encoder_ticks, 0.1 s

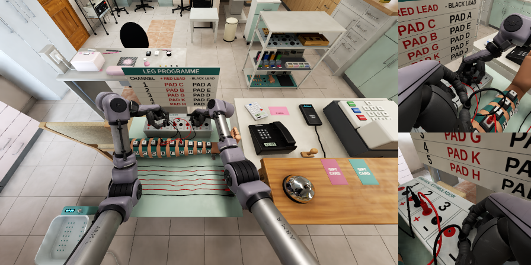R joints 53 -14 42 31 -71 -6, 662 34 927, -35 51 -79, 89 44 -11, 0, tips 15 35 108, 22 56 110, 5 45 63, -12 43 55, -28 40 51. L joints 39 7 98 51 -111 16, 559 158 1072, -37 -47 -80, -89 43 16, 1, tips 15 -35 108, 22 -56 110, 5 -46 62, -12 -43 56, -28 -40 51. Torso joints 802. Base. Head 0 60. Camera 227 0 1579, 50 0 -87, 0 -100 0
2646,1885,2520,2404,1236,1984,0,15,35,108,22,56,110,5,45,63,-12,43,55,-28,40,51,2490,2125,3168,2623,781,2230,1,15,-35,108,22,-56,110,5,-46,62,-12,-43,56,-28,-40,51,802,0,0,2048,2049,2731

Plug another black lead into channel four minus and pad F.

2643,1884,2521,2403,1233,1985,2,15,34,108,22,57,110,5,45,63,-12,43,55,-28,41,51,2490,2125,3130,2635,820,2211,0,17,-44,103,21,-47,104,5,-46,62,-12,-43,56,-28,-40,51,802,0,0,2048,2051,2731
